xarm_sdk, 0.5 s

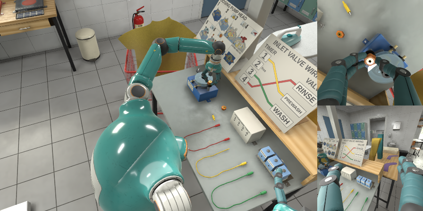R 376 -365 427, 88 47 -7, 48 -88 4, 126, tips 0 -75 146, 12 74 147, -12 74 147. L 528 364 145, -1 0 -100, -68 73 1, 18, tips 0 19 145, 12 -16 146, -12 -17 147. Base. Camera -79 -435 1050, 21 61 -76, 94 -34 -1
right.set_servo_cartesian([375.8, -365.5, 427.0, 149.6, -85.3, 58.7])
right.set_gripper_position(850)
right.move_thumb(0.0, -74.9, 145.6)
right.move_index(11.5, 73.6, 146.7)
right.move_middle(-11.5, 73.6, 146.7)
left.set_servo_cartesian([528.1, 363.5, 145.0, 179.7, -0.1, -137.1])
left.set_gripper_position(122)
left.move_thumb(0.0, 18.7, 145.1)
left.move_index(11.5, -15.8, 145.7)
left.move_middle(-11.5, -17.2, 146.6)
base.move(0.0, 0.0, 0.0)

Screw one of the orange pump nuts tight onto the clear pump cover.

right.set_servo_cartesian([376.0, -365.7, 427.0, 149.7, -85.3, 58.7])
left.set_servo_cartesian([528.5, 362.7, 140.6, 179.8, -0.1, -139.1])
left.set_gripper_position(20)
left.move_thumb(0.0, 3.5, 138.7)
left.move_index(11.5, -5.8, 142.5)
left.move_middle(-11.5, -5.1, 142.0)
base.move(0.1, 0.0, 0.0)
